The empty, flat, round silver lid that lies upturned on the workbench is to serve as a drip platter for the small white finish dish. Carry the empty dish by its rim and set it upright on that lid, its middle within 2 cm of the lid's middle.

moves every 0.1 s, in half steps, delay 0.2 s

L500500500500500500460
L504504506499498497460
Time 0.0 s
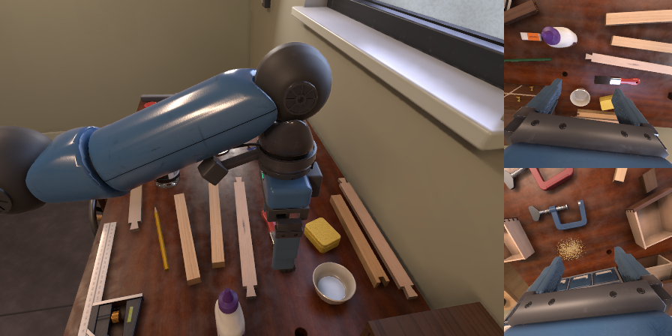C538 R522585171500600500491500600094e446545184 L510585317500600501491499600094e434549310

L511512514498496490460
L520524520495494482500
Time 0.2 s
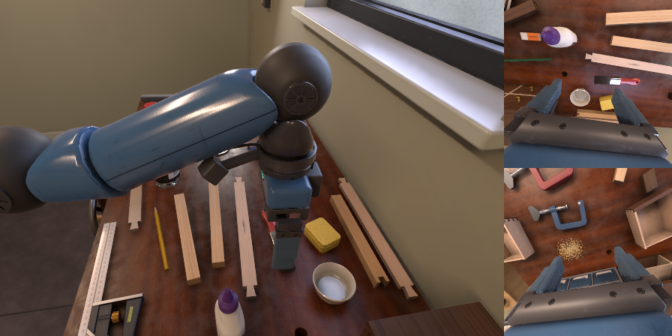C538 R523585171500600500491500600094e446545184 L510585317501600501491499600094e434549310

L526532525492490474460
R499498502 L530536526491488472460
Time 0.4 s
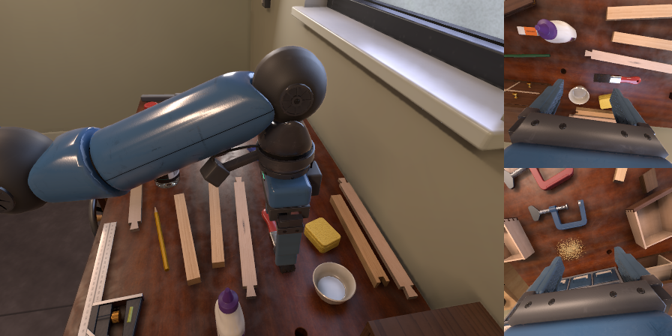C538 R523585171500600500491500600094e446545184 L512587319505600499489501599080e433550311

L531536523492486470500
L533534519492486470500
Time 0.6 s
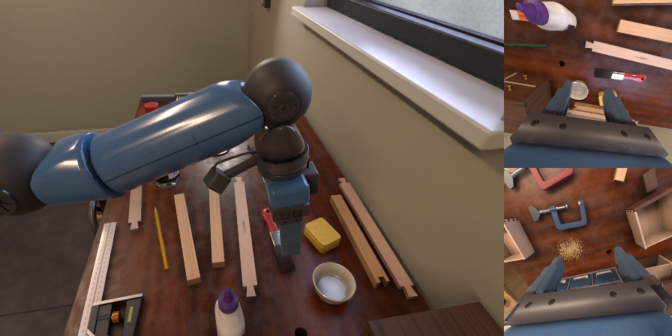C538 R523585171500600500491500600094e446545184 L515591322515599496485506599051e431553313

L533534515492488470500
L532534512492488470500
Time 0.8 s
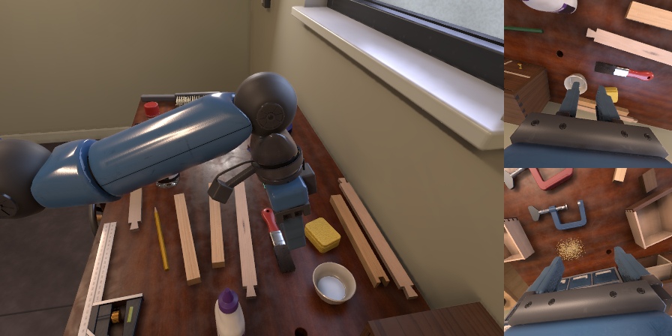C538 R523585172500600500491500600094e446545184 L519595325527596494481511598032e428557315

L533538508490488469500
L531536505492488474500
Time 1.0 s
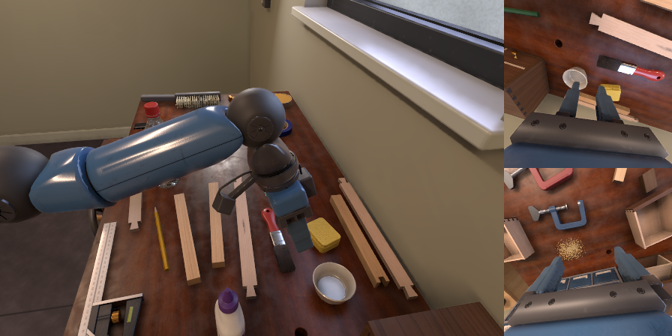C538 R523585172500600500491500600094e446545184 L523599326537592493478516596032e424560316

L525530503495492482500
L515518500497496488500
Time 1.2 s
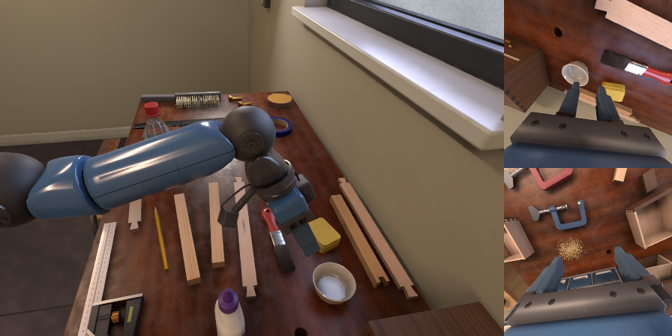C538 R523585171500600500491500600094e446545184 L526603327548587491476523594032e421563316

hold
L500500500
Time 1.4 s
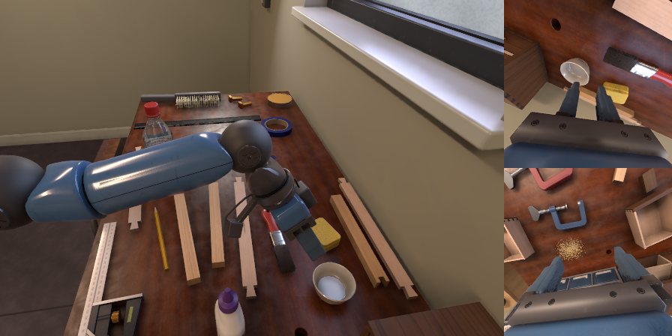C538 R523585172500600500491500600094e446545184 L529606327553584491475526593032e420564316

hold
hold
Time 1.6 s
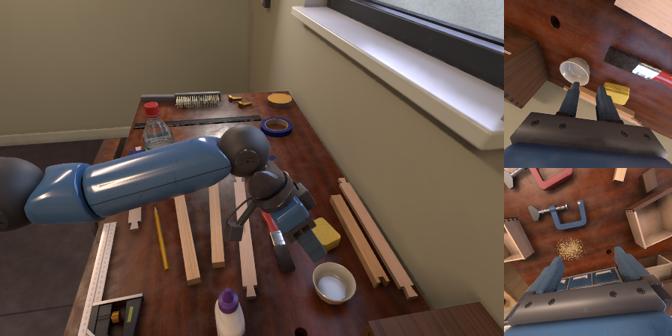C538 R523585172500600500491500600094e446545184 L529606327554584491475526593032e419564316

L503504499
L507514499
L516524498
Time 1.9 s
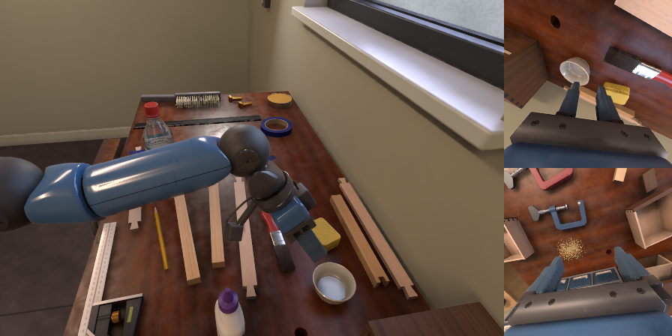C538 R523585172500600500491500600094e446545184 L529606327554584491475526593032e419564316

L523534497
L525536498
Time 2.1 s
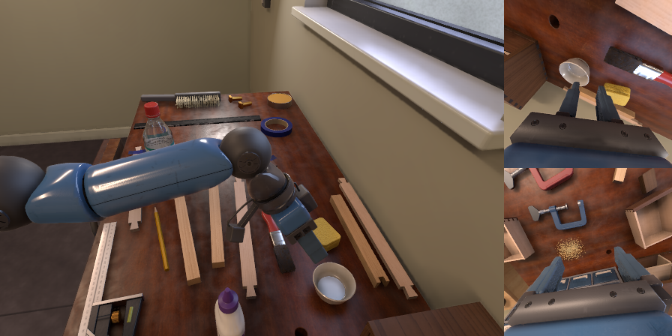C538 R523585172500600500491500600094e446545184 L530608327554584491475526593032e420564316

L521534498
L517526497
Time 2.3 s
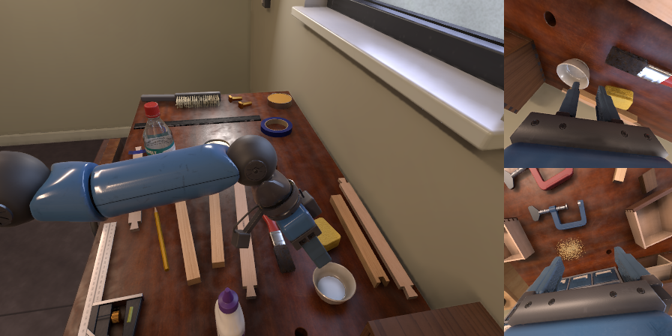C538 R523585172500600500491500600094e446545184 L533611327554584491475526593032e423562317

L514520498
L507514499
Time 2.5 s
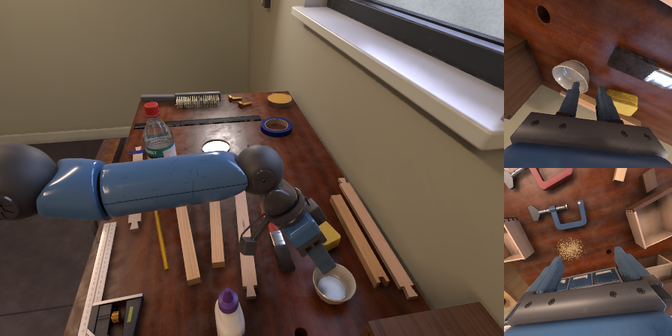C538 R523585172500600500491500600094e446545184 L535616327554584491475526593032e425559317

L503504499
hold
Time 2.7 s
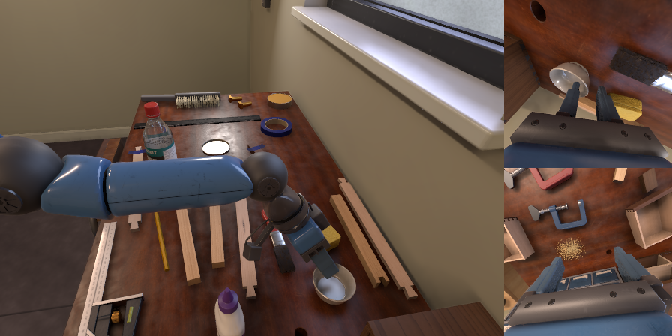C538 R523585172500600500491500600094e446545184 L537618326554584491475526593032e427556317

hold
L500500500502498501467
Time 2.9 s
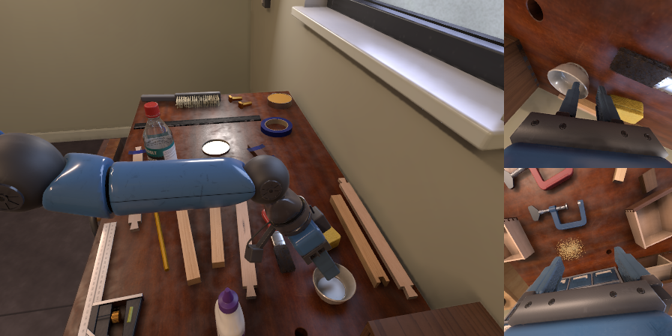C538 R523585172500600500491500600094e446545184 L537619326554584491475526593032e428556317

hold
L500498500500500500500
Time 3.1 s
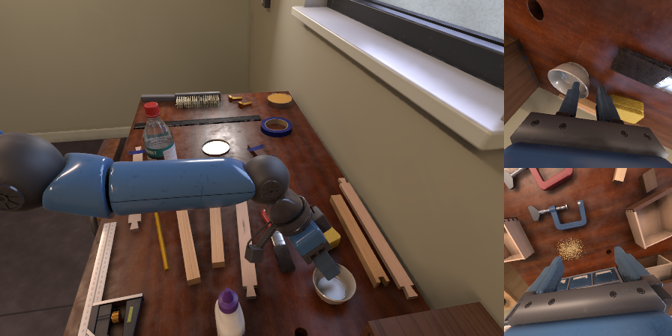C538 R523585172500600500491500600094e446545184 L537619326554584491475526593032e428556317

hold
hold
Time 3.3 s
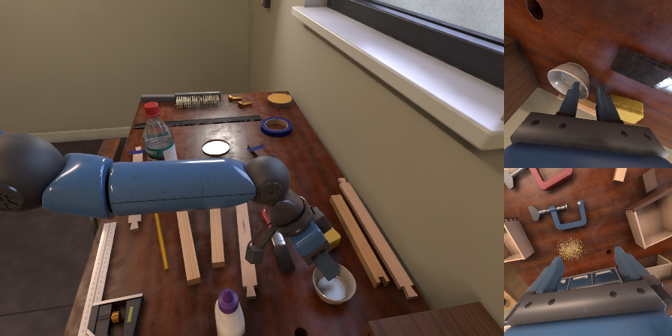C538 R523585172500600500491500600094e446545184 L537619326554584492475525593032e428555317

hold
hold
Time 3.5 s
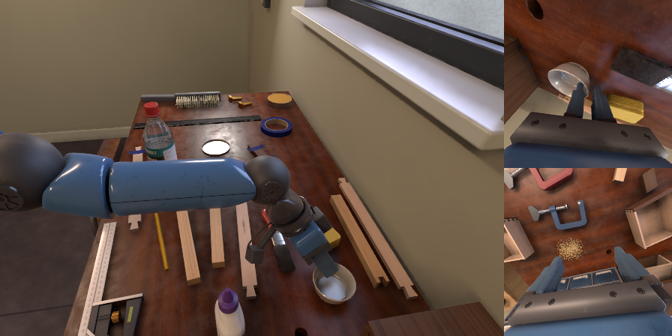C538 R523585171500600500491500600094e446545184 L537619326554584492475526593011e428555317

L498490499
L498476499
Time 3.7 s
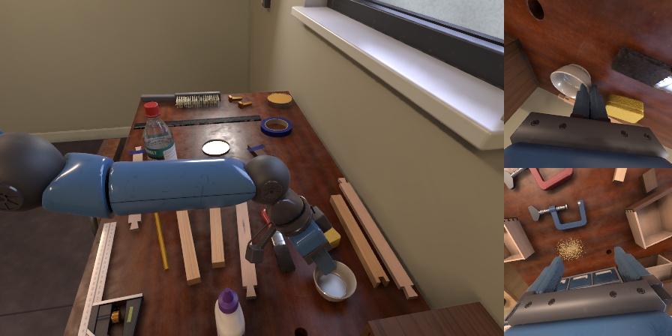C538 R523585172500600500491500600094e446545184 L537619326554584492475526593006e428555317

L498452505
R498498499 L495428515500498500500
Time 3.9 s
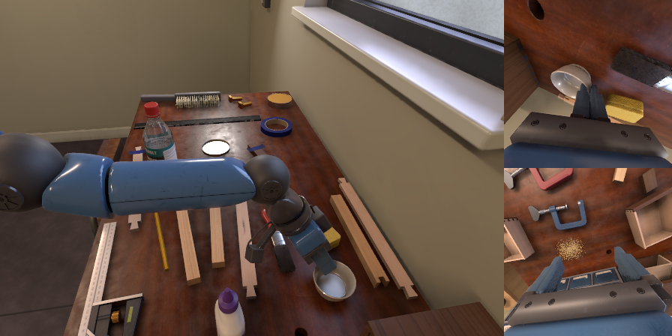C538 R523585172500600500491500600094e446545184 L537618326554584492475526593006e428556317

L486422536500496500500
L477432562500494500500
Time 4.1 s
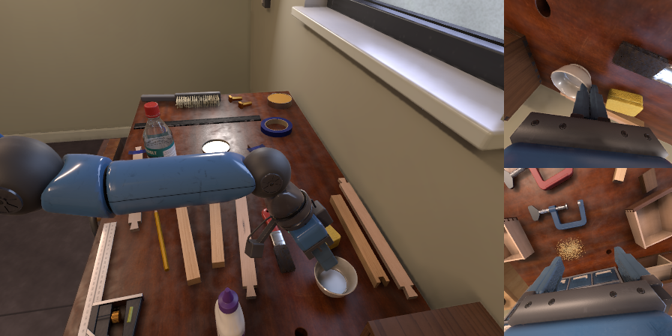C538 R523585172500600500491500600094e446545184 L537613327554584492475525593006e427557317

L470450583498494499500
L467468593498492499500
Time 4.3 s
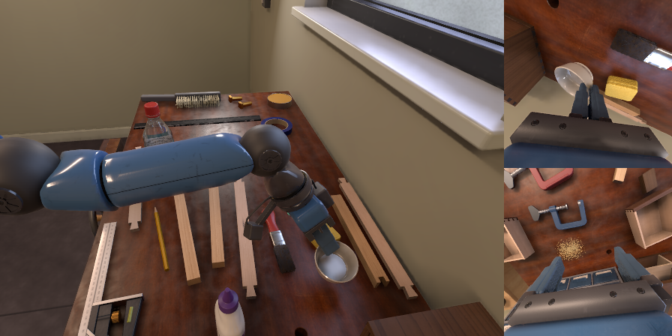C538 R523585171500600500491500600094e446545184 L536605330554584493473525593010e426558318

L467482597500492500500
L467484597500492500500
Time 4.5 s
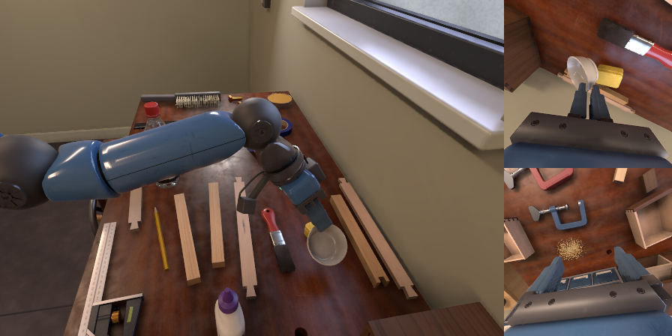C538 R522585171500600500491500600094e446545184 L532599339554584494471526592011e424559322

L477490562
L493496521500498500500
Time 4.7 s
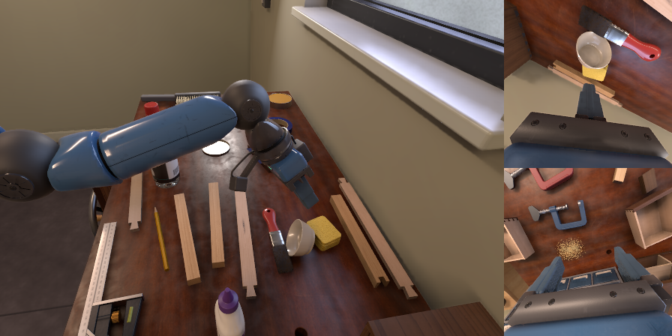C538 R522585172500600500491500600094e446545184 L529597350555584495468526591000e422559326

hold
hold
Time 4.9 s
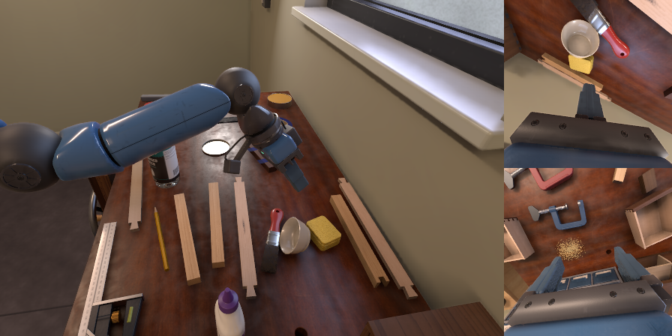C538 R523585172500600500491500600094e446545184 L526596358555584496466526590000e421559329

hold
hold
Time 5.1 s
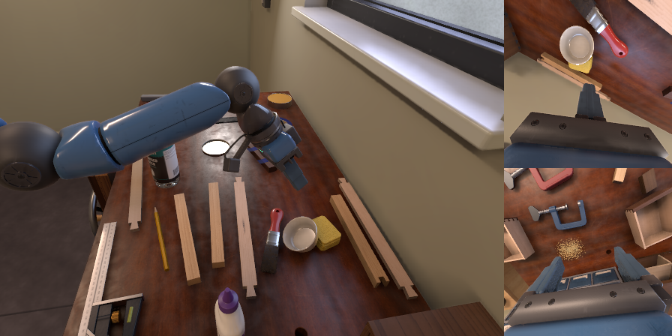C538 R522585172500600500491500600094e446545184 L526595358555584496466526590000e421559330

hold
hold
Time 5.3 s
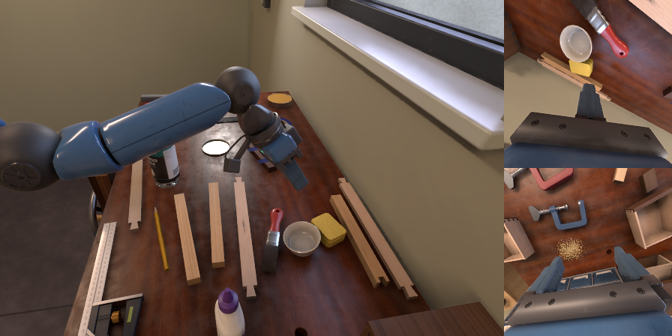C538 R523585171500600500491500600094e446545184 L526595358555584497466526590000e421559330

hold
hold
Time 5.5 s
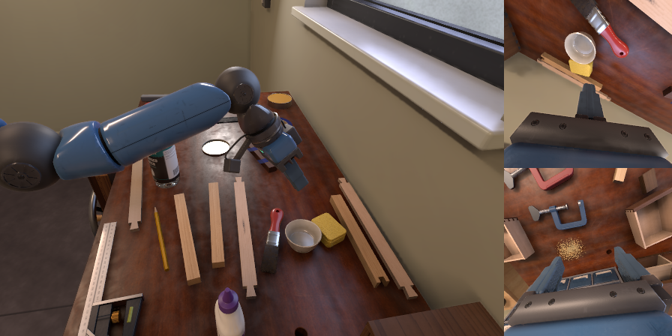C538 R523585171500600500491500600094e446545184 L526595358555584497466526590000e421559330

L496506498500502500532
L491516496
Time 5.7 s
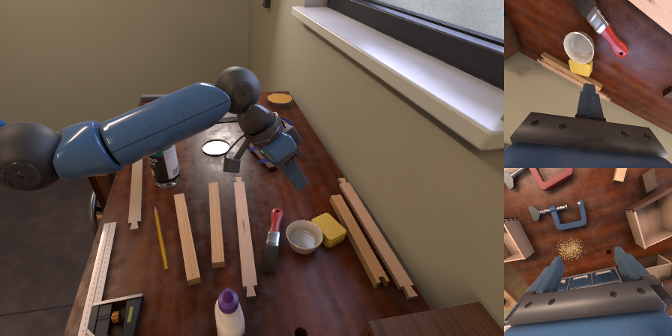C538 R522585172500600500491500600094e446545184 L526595358555584497466526590000e421559330

L488528492501506498500
L485536489502508496500
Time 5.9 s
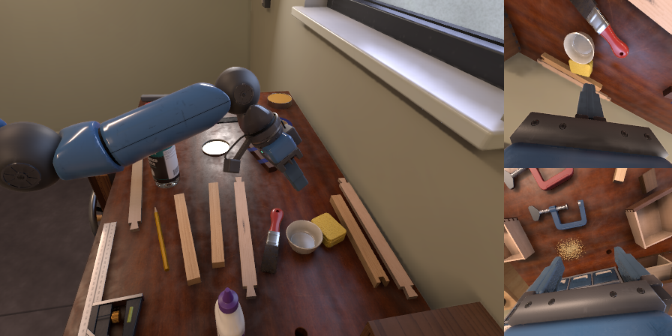C538 R523585171500600500491500600094e446545184 L526596358554584496466526591000e421559330

L484548486502512496500
L489556484502514496500
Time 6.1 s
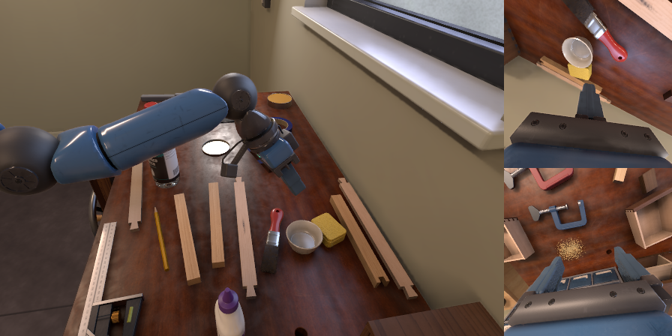C538 R523585171500600500491500600094e446545184 L525599357555583495468526591000e419561329

L501556487502510496500
L513548490501506498500
